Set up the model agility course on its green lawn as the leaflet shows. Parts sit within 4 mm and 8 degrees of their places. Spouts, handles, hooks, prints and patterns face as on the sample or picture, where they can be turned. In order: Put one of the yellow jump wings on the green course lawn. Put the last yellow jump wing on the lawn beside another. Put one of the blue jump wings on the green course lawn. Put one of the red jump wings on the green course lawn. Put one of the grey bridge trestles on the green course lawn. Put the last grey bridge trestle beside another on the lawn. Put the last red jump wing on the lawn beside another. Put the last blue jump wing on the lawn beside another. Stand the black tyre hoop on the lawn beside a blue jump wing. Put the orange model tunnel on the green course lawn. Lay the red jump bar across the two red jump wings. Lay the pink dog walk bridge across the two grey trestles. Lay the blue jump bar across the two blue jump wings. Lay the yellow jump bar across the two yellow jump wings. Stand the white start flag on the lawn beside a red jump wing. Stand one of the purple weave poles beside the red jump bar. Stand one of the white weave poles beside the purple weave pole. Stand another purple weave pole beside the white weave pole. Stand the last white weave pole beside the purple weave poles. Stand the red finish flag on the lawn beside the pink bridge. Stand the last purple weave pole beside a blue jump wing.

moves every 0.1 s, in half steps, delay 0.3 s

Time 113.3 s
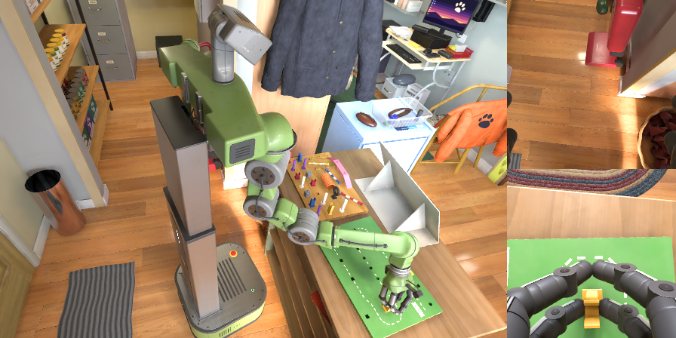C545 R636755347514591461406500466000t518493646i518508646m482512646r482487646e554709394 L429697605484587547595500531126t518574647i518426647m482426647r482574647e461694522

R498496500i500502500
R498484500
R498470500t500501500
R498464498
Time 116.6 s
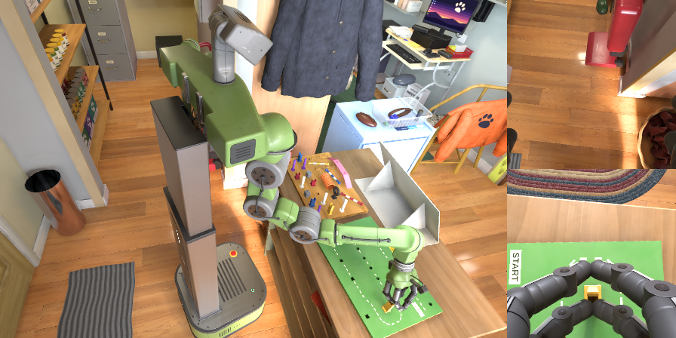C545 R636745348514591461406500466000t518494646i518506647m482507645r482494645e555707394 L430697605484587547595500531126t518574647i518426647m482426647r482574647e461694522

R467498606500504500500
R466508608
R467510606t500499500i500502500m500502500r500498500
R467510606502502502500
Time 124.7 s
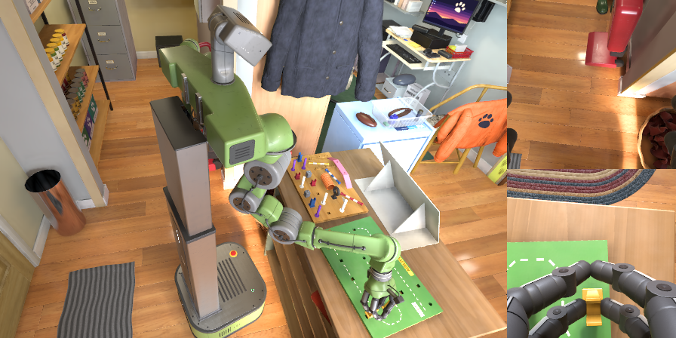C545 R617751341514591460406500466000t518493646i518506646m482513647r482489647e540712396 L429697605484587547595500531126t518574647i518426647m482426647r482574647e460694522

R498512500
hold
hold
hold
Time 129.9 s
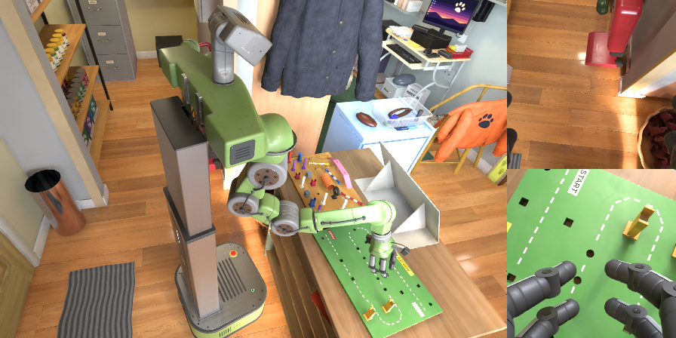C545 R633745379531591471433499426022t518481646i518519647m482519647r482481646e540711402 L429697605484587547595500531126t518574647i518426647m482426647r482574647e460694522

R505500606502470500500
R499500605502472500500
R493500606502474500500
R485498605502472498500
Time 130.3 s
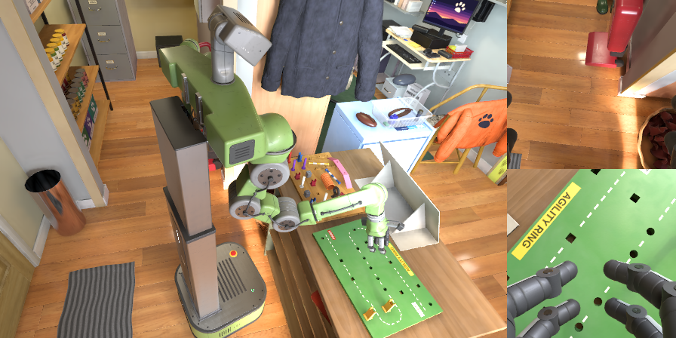C545 R636745402537591478451499413021t518481646i518518646m482519647r482482646e540711406 L429697605484587547595500531126t518574647i518426647m482426647r482574647e460694522

R474498601502472498500
R457500594502472500500
R440500586502472500500
R427498575502472500500
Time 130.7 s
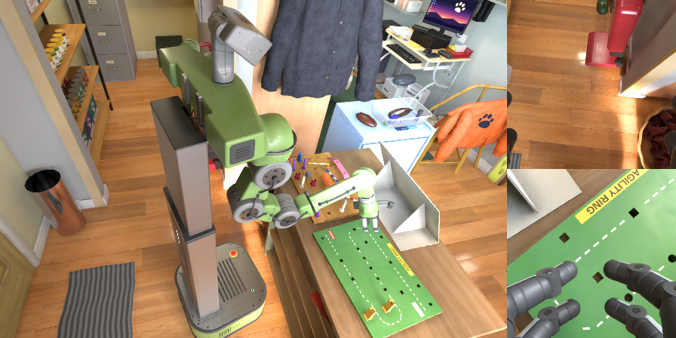C545 R634745425540590486469499405021t518481646i518518646m482519647r482482646e539711410 L429697605484587547595500531126t518574647i518426647m482426647r482574647e460694522

R418498568502472500500
R413500561502470502500
R410500558500470502500
R410500558500468500500
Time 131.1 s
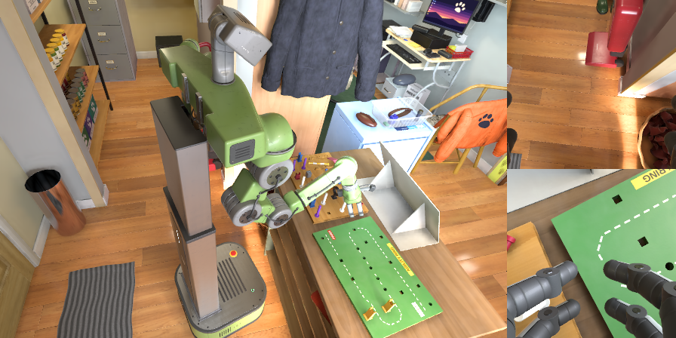C545 R621744443542590495489500401021t518481646i518518646m482519647r482482646e531712411 L429697605484587547595500531126t518574647i518426647m482426647r482574647e460694522

R414500559502466500500
R422506558502464502500
R432516560502464502500
R448530548500470502500
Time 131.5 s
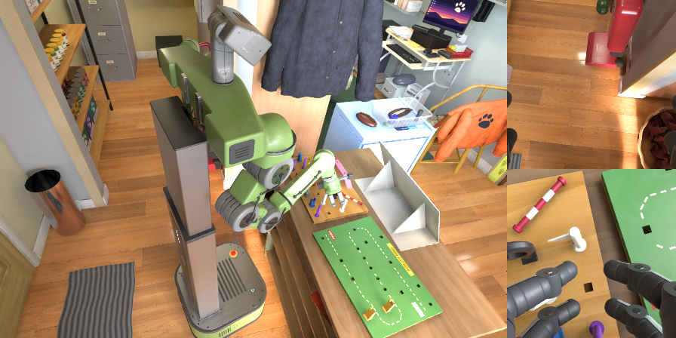C545 R602744456543590504512499401021t518481646i518518646m482519647r482482646e521712406 L429697605484587547595500531126t518574647i518426647m482426647r482574647e460694522

R472542526500482500500
R491540509
R498522500
hold
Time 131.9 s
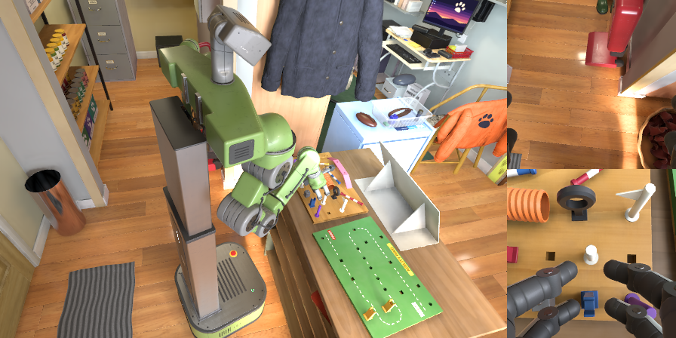C545 R589749468540591513534499406021t518481646i518518646m482519647r482482646e517713403 L429697605484587547595500531126t518574647i518426647m482426647r482574647e460694522

hold
hold
hold
hold
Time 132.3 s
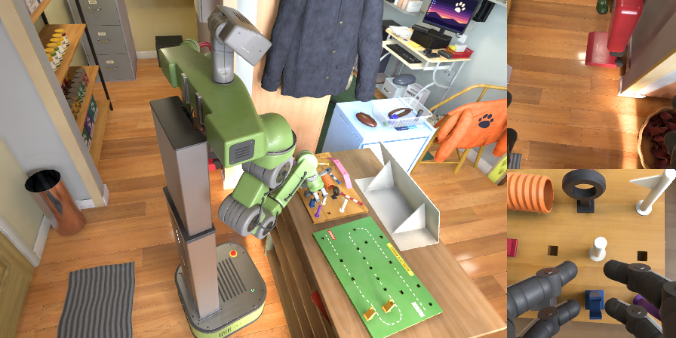C545 R588753469540591514535499406021t518481646i518518646m482519647r482482646e516715401 L429697605484587547595500531126t518574647i518426647m482426647r482574647e460694522

R503500496
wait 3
R497512493502502502500
R497526491
R497534491
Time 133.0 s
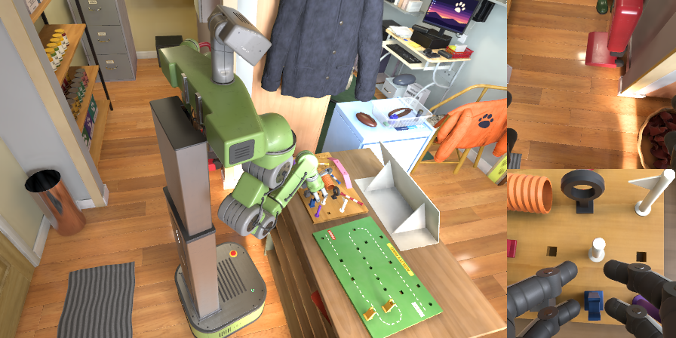C545 R589753468540591514535499406021t518481646i518518646m482519647r482482646e516715401 L429697605484587547595500531126t518574647i518426647m482426647r482574647e460694522

R499530496e495500493
R498520498
hold
hold
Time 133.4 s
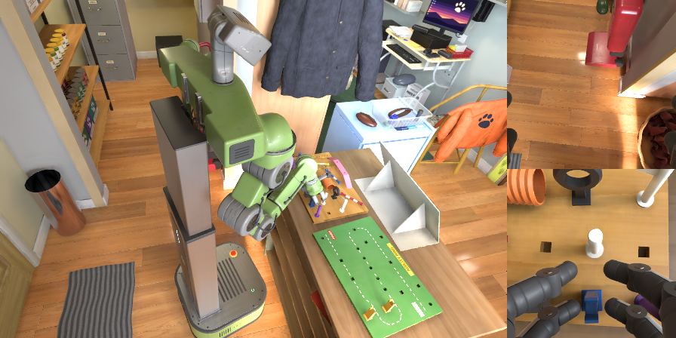C545 R588758467539591514534500406021t518481646i518518646m482519647r482482646e516716400 L429697605484587547595500531126t518574647i518426647m482426647r482574647e460694522

Rt500501500i500499500m500497500r500502500
Rt500504500i500496500m500495500r500504500
Rm500495500r500504500
Rt500504501i500496501m500495500r500504500
Rt500504501i500496501m500495500r500504500
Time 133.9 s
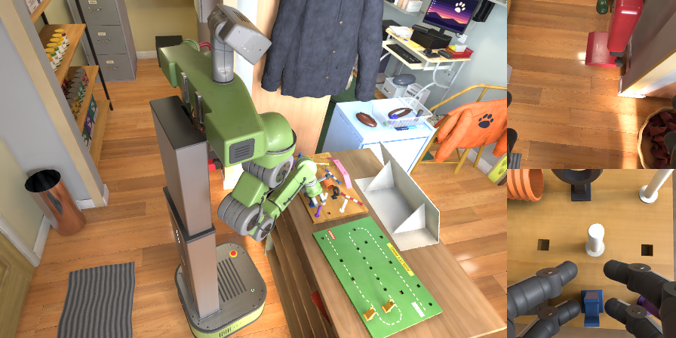C545 R588760467539591514534500406020t518482646i518518646m482519647r482482646e515716400 L429697605484587547595500531126t518574647i518426647m482426647r482574647e460694522

Rt500504500i500496500m500495500r500504500
Rt500506500i500494500m500499500r500499500
Rt500506500i500494500r500499500
Rt500505500i500495500m500500499
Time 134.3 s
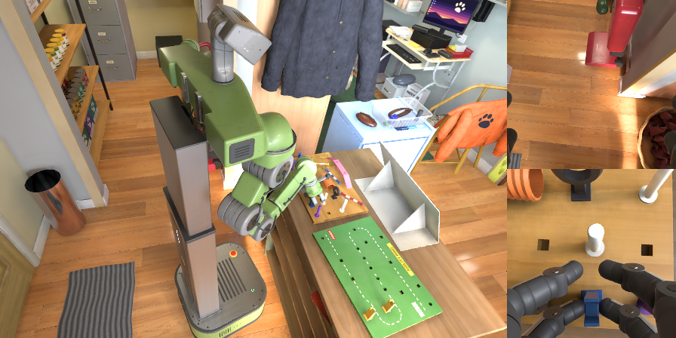C545 R588760467539591515534500406011t518487647i518513647m482513647r482487647e515716400 L429697605484587547595500531126t518574647i518426647m482426647r482574647e460694522

Rt500502499i500496498m500494498r500505498
Rt500509495i500485492m500482492r500517493
Rt500519488i500473482m500470483r500530484
Rt500513493i500481489m500478489r500522490
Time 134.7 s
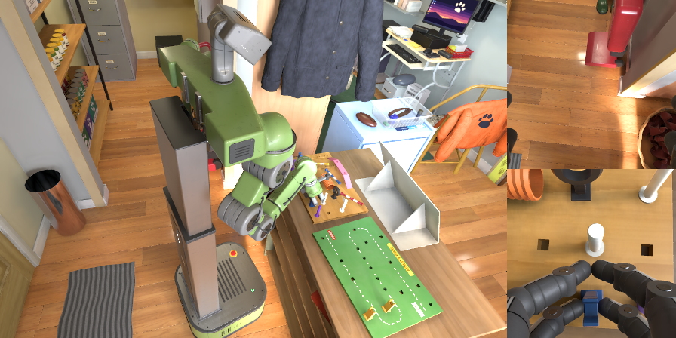C545 R588760467539591514534500406000t518493647i518508647m482513647r482486647e515716400 L429697605484587547595500531126t518574647i518426647m482426647r482574647e460694522

Rt500505497i500492496m500488495r500512495
Rt500499500i500499500m500495499r500505499
R500496498i500499499
R500480498i500499499r500505498
R503458496500502500500t500501499
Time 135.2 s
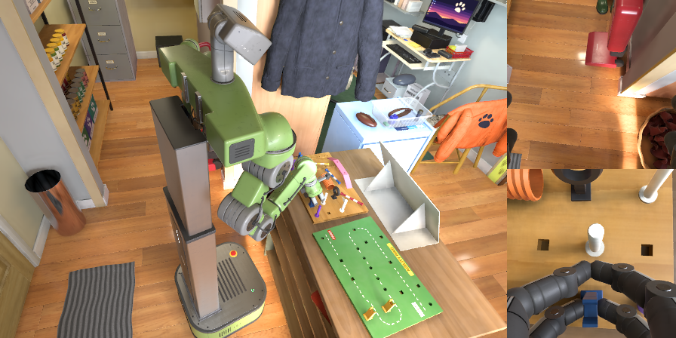C545 R588760467539591514534500406000t518494646i518506645m482510646r482487646e515716400 L429697605484587547595500531126t518574647i518426647m482426647r482574647e460694522

R508430491500506500500
R512412486500512500500
R523414473500522500500
R534428463500532500500
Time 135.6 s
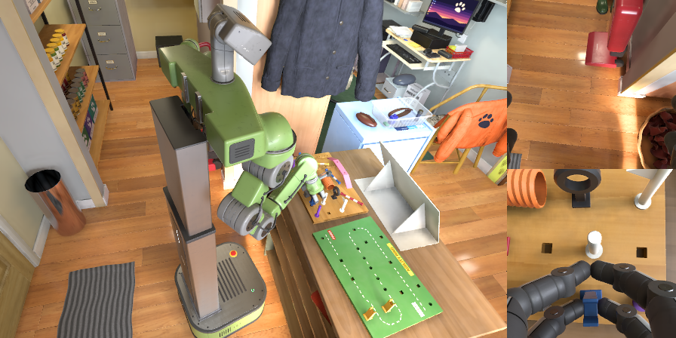C545 R588754467539591514533500406000t518493646i518507645m482511647r482487647e516715400 L429697605484587547595500531126t518574647i518426647m482426647r482574647e460694522

R539450458500538500500t500502500
R541470458500538500500i500498500
R541486456498538500500i500497499
R541494456498538500500t500502499
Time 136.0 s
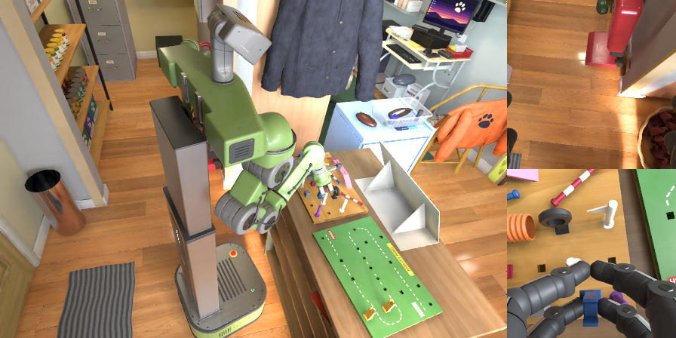C545 R594738461541591507516501401000t518493645i518506645m482511647r482487647e519710404 L429697605484587547595500531126t518574647i518426647m482426647r482574647e460694522

R541500456500538500500
R541504456500538500500i500497499
R540506454498538500500
R540508456498538500500
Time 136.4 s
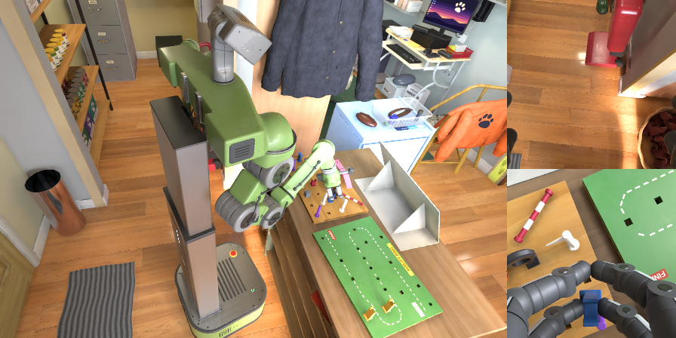C545 R603735452541591496489500401000t518493646i518506645m482511647r482487647e523708408 L429697605484587547595500531126t518574647i518426647m482426647r482574647e460694522

R541508456500538500500
R541506456500538498500
R541506456500538498500
R541506456500538500500
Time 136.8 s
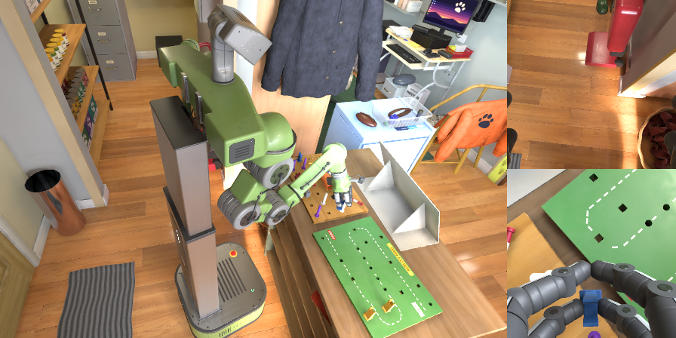C545 R611736443538591484462500408000t518493646i518506646m482511647r482487647e528708411 L429697605484587547595500531126t518574647i518426647m482426647r482574647e460694522

R541506456498536500500
R540506456498536500500
R540508456500538498500
R541508456500538498500
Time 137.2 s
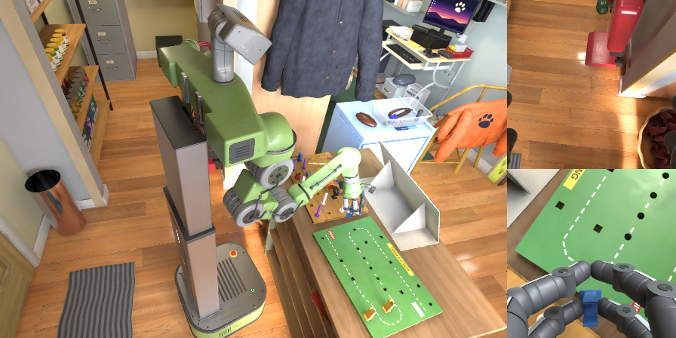C545 R620738434532591474438500422000t518493646i518506646m482511647r482487647e536707414 L429697605484587547595500531126t518574647i518426647m482426647r482574647e460694522

R541510456500536500500
R541516456500536500500
R540536456500536498500
R535554459498534498500
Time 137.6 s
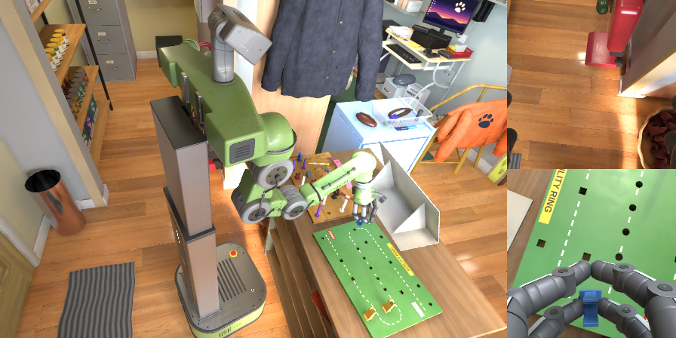C545 R629740425524591466419500442000t518493646i518506646m482511647r482487647e545705416 L429697605484587547595500531126t518574647i518426647m482426647r482574647e460694522

R523560471500522500500
R512554486500510498500
R503534494500504498500
R498512498
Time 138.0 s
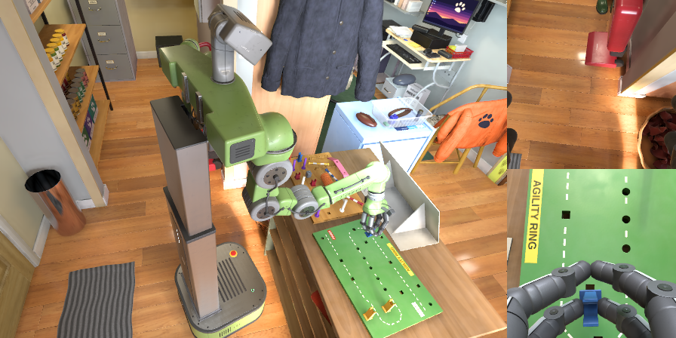C545 R637748416515591460407499464000t518493646i518506646m482511647r482487647e555706417 L429697605484587547595500531126t518574647i518426647m482426647r482574647e460694522

hold
hold
hold
hold
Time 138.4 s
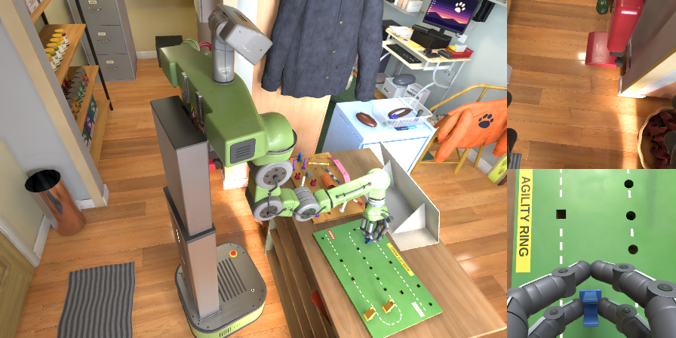C545 R638755415514591460406500467000t518493646i518506646m482511647r482487647e556708417 L429697605484587547595500531126t518574647i518426647m482426647r482574647e460694522

R496508497500500502500
R494514497
R496518497500498502500
R498518498
R498512498
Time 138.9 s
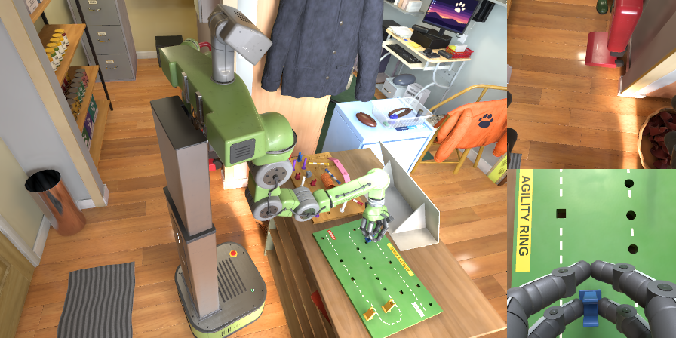C545 R637755415514591460406499466000t518493646i518506646m482511647r482487647e556708417 L429697605484587547595500531126t518574647i518426647m482426647r482574647e460694522

R498506498
hold
hold
hold
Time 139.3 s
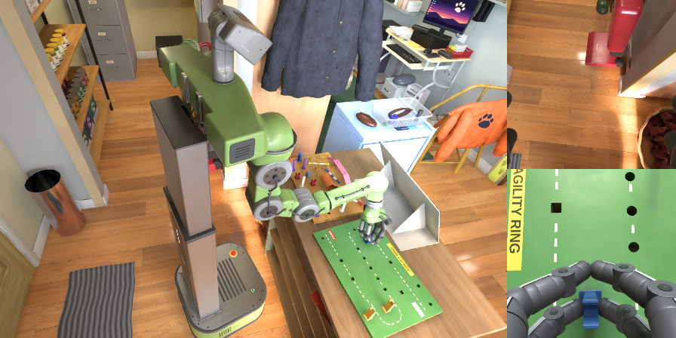C545 R637758415513591460406498466000t518493646i518506646m482511647r482487646e556709417 L429697605484587547595500531126t518574647i518426647m482426647r482574647e460694522

Rt500499500i500501500m500497498r500503499
Rt500494501i500506501m500502499r500499500
Rt500491501i500510501m500506500r500496500
Rt500492501i500509501m500506500
Rt500495500
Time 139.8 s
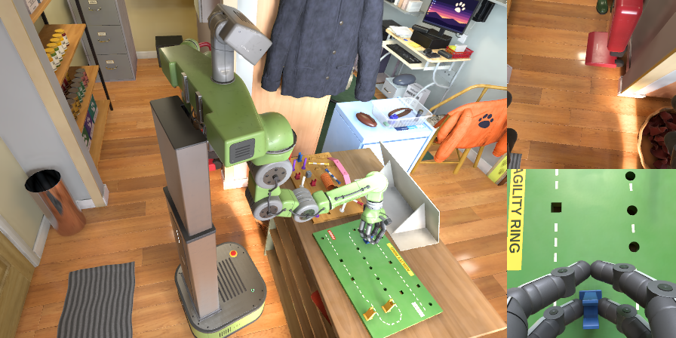C545 R637759415513591460406498466000t518492646i518507646m482511647r482486646e556709417 L429697605484587547595500531126t518574647i518426647m482426647r482574647e460694522

hold
hold
R500496498
R500482498
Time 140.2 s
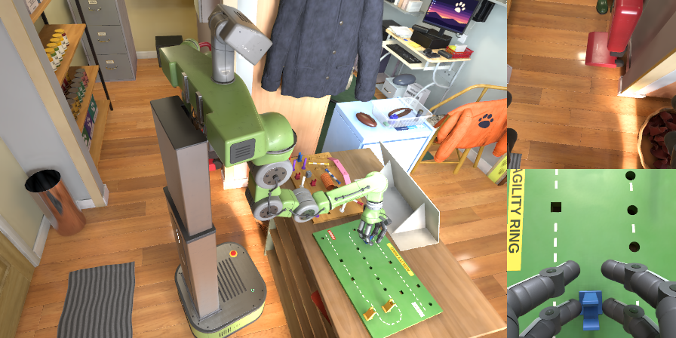C545 R637759415513591460406498466018t518483647i518517647m482517647r482483646e556709417 L429697605484587547595500531126t518574647i518426647m482426647r482574647e460694522

R500468498
R500464498
R500468498
R500478498
hold
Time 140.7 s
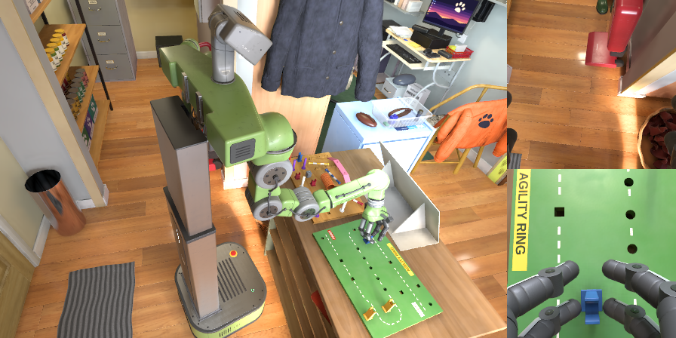C545 R637755415513591460406499466018t518483647i518517647m482518647r482483646e556708417 L429697605484587547595500531126t518574647i518426647m482426647r482574647e460694522

hold
Rt500503500i500497500m500497500r500502500
R498500500t500505500i500494500m500495500r500505500
Rt500505500
Rt500505500i500494500m500495500r500505500
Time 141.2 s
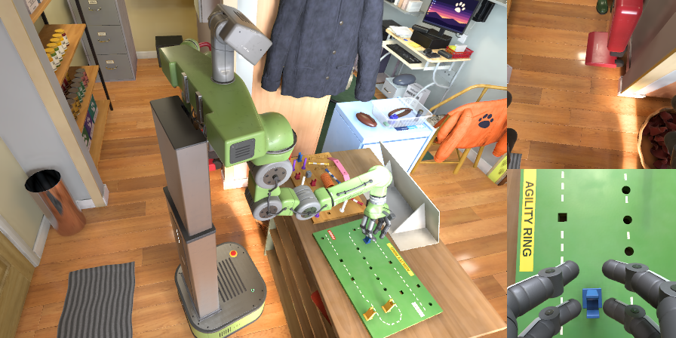C545 R638751415513591460406498466018t518483647i518517647m482518647r482483646e557706417 L429697605484587547595500531126t518574647i518426647m482426647r482574647e460694522

Rt500505500i500494500m500495500r500505500
Rt500505500i500494500m500495500r500505500
Rt500505500i500495500m500495500r500505500
Rt500504500m500495500r500505500
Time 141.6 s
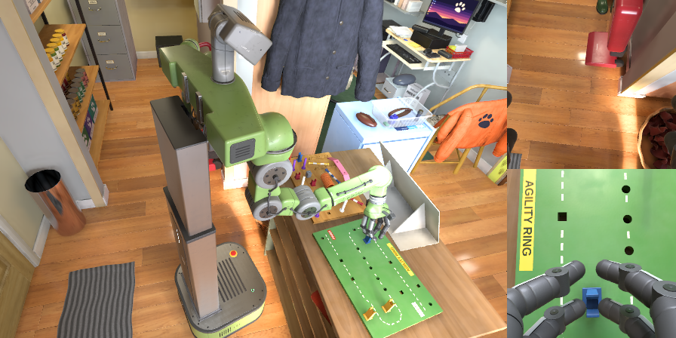C545 R637751416513591460406498466007t518488647i518511647m482513647r482487647e557706417 L429697605484587547595500531126t518574647i518426647m482426647r482574647e460694522

R498500498t500504498i500493497m500495498r500505498
R498508498t500506497i500490495m500492496r500508496
R499516496t500505498i500492497m500494498r500506498
R499522496i500493497m500495498r500505498
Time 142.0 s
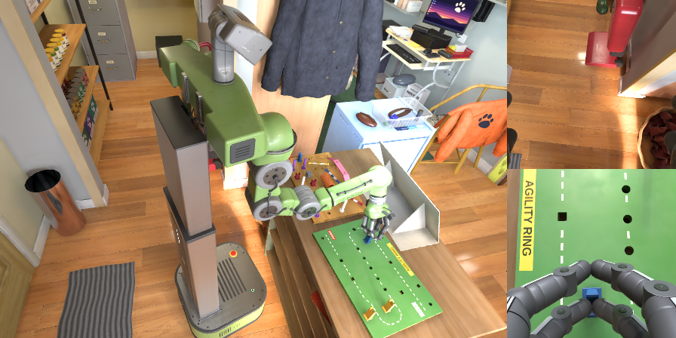C545 R637751416513591460406498466000t518493647i518507648m482507647r482493647e557706417 L429697605484587547595500531126t518574647i518426647m482426647r482574647e460694522

R498524498
R498526498t500504498
R499528496i500493497
Ri500494497m500496499r500504499
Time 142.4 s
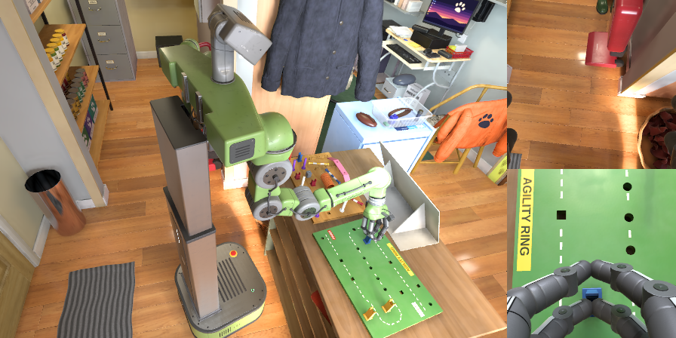C545 R637753415513591460406499466000t518494647i518506647m482506646r482494646e557707417 L429697605484587547595500531126t518574647i518426647m482426647r482574647e460694522

Rt500503498m500496499r500503499
R499522494
Rm500497499r500502499
hold
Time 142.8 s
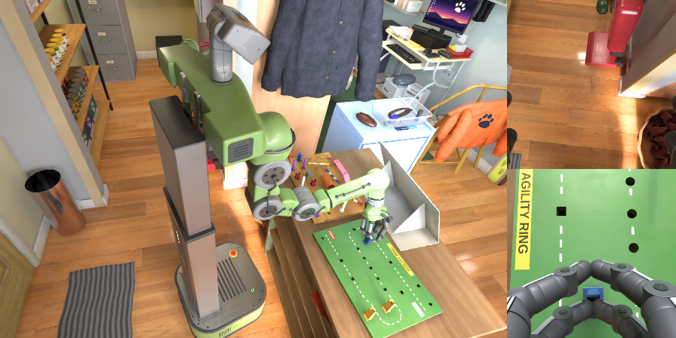C545 R637755416514591461406500466000t518494647i518506647m482506645r482495645e557708417 L429697605485587547595500531126t518574647i518426647m482426647r482574647e461694522

hold
Ri500495498m500497500
Rr500501500
Rm500498500
Rt500503498
hold
Rr500501501
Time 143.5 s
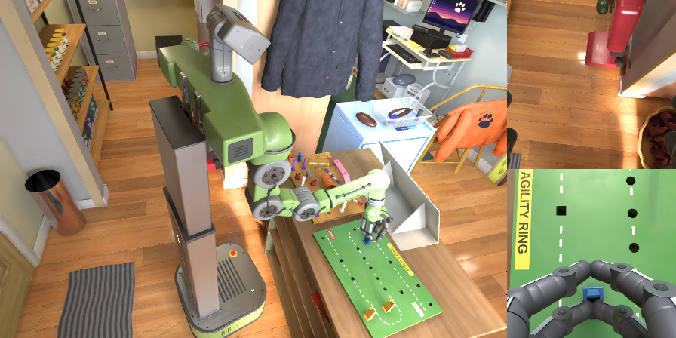C545 R638755416514591461406499465000t518493646i518506647m482506644r482494644e557708417 L429697605485587547595500531126t518574647i518426647m482426647r482574647e461694522

Rt500503499i500496498r500500501
Rm500499501
hold
R497506495
R497488495
R496462499498498502500
R491434509498494500500t500502499
R475432532500486500500t500500499i500499499m500501500r500499500
R458446558500474500500t500493500i500507500m500508501r500492501
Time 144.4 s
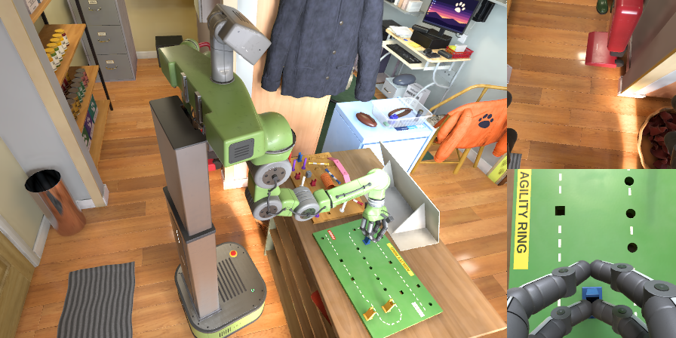C545 R637755416513591461406498466000t518493646i518506647m482506645r482493645e557708417 L429697605484587547595500531126t518574647i518426647m482426647r482574647e460694522

R448472575500466500500t500488500i500514500m500514501r500486501
R447490581500464500500t500488501i500514501m500513501
R447502581500464500500t500493500i500509500m500507500
R447504581500462500500t500498500r500498500
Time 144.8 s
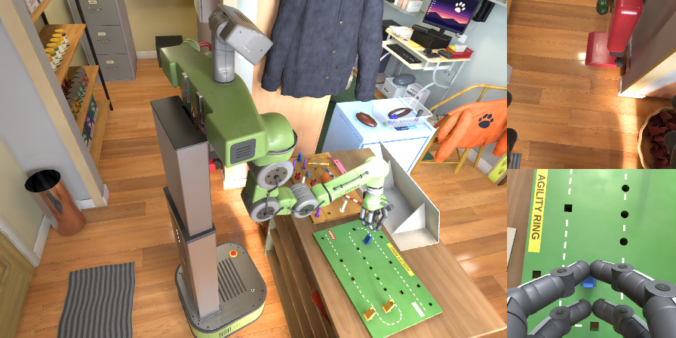C545 R633742422517591462410498456000t518491646i518507646m482509646r482491646e553704418 L429697605484587547595500531126t518574647i518426647m482426647r482574647e460694522

R447504579500462500500i500501500
R447500579502464500500t500501500m500499500r500501500
R447502579502464500500i500499500
R447502579502462502500r500501500
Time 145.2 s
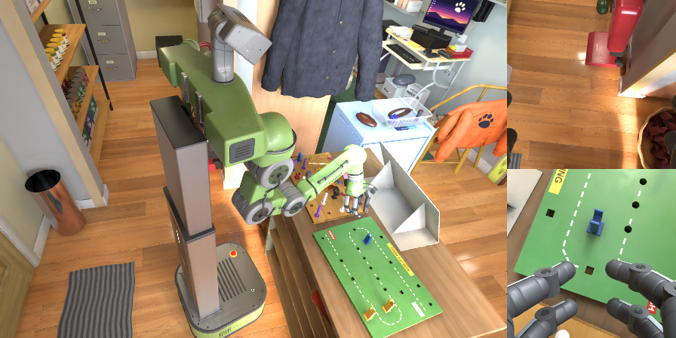C545 R622741440527591468426499433024t518480646i518520647m482520646r482479646e543706420 L429697605484587547595500531126t518574647i518426647m482426647r482574647e460694522

R447502579502462502500
R447502579502462500500r500501500
R447502579502464500500t500501500i500499500m500499500
R447502577502464500500
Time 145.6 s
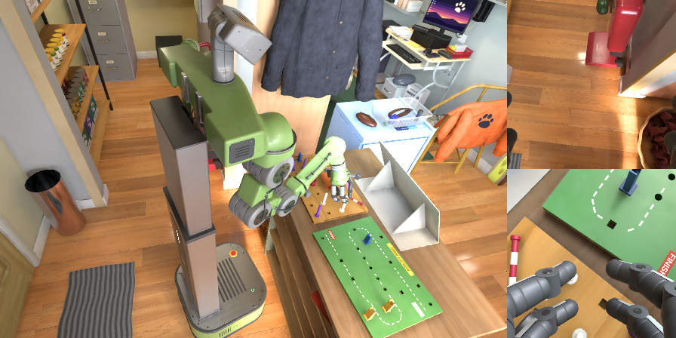C545 R611742457535591476446499416023t518481646i518520647m482520646r482480646e536707421 L429697605484587547595500531126t518574647i518426647m482426647r482574647e460694522

R447502577502462500500
R447502577502462500500
R449500579502462500500
R449500579502464500500
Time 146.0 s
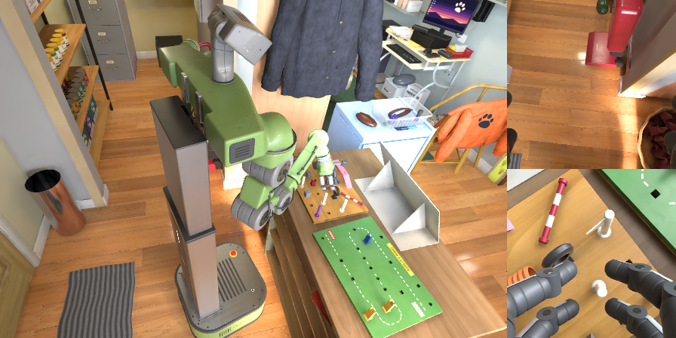C545 R600742475540591487471499404022t518481646i518519647m482519646r482481646e532708423 L429697605484587547595500531126t518574647i518426647m482426647r482574647e461694522

R447502579502464500500
R449504577502462500500
R452524573502464500500
R455548566502468500500
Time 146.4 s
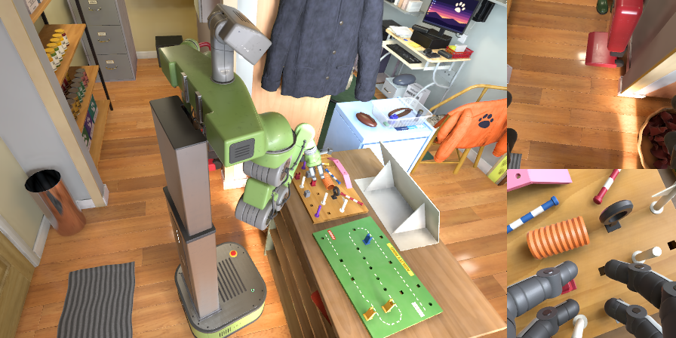C545 R589743492542591498497499400021t518482646i518519647m482519646r482481646e530708427 L429697605484587547595500531126t518574647i518426647m482426647r482574647e461694522

R468560546502478500500
R484558522502488500500
R495540503
R499518496
